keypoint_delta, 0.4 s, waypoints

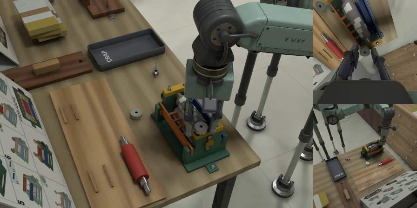R 106 611 540, 0 100 0, 100 0 -8, 35. Camera 1514, 2 72 70, 100 -2 0

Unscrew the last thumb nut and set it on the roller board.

R500500500524500540477500459
